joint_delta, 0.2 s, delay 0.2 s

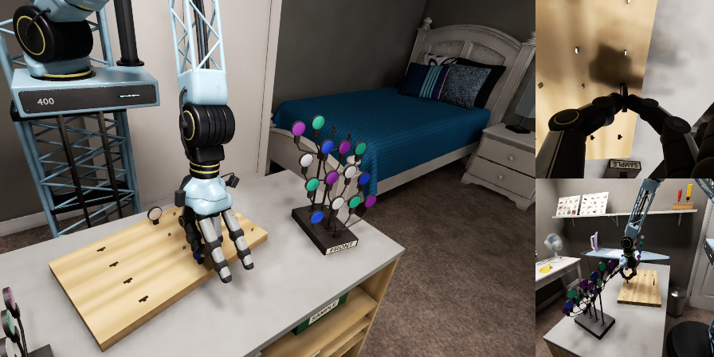R joints -37 46 -20 115 17 19 -9, 641 174 78, 11 -12 -99, 96 28 8, 0, tips 0 -13 175, 30 119 162, 0 10 177, -30 118 163. Torso joints 653. Base. Camera 1136 -12 573, -70 50 -51, 53 84 9

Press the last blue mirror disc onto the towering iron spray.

R482476483501493527514500t500525485i500488509m500460474r500491506 B500500500
